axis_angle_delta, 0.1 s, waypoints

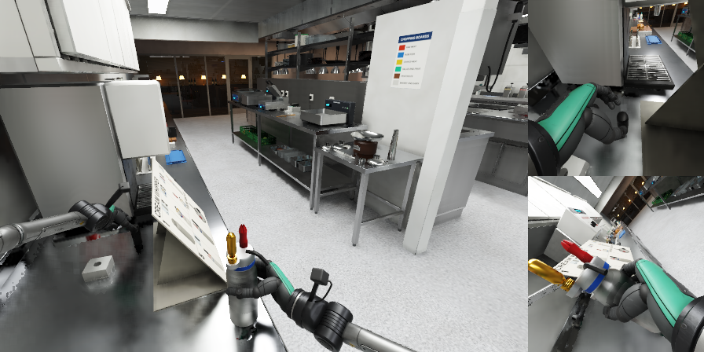R 492 219 114, -27 96 -3, 96 27 0, 51, tips 15 10 124, 21 76 125, 5 75 125, -13 78 121, -27 89 109. L 635 654 81, 55 -12 -83, -39 -91 -13, 43, tips 15 -18 124, 24 -76 125, 6 -76 125, -10 -41 66, -21 -39 59. Base. Camera 107 28 535, 88 28 -39, 29 -96 -1

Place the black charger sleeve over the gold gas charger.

right position: 0.1 0.0 0.0; rotation: -0.18 0.19 0.96 0.4; gripper: 3.6; thumb: 0.1 1.5 -0.1; index: -0.1 -0.6 -0.1; middle: -0.1 -0.5 -0.1; ring: 0.0 -0.2 0.0; little: 0.0 0.1 0.0
left position: 0.4 -0.1 -1.1; rotation: -0.25 -0.01 0.97 0.7; gripper: 4.3; thumb: 0.0 0.0 0.0; middle: 0.0 0.0 0.0; ring: 0.0 0.0 0.0; little: 0.0 0.0 0.0
base: 0.0 0.0 -0.1
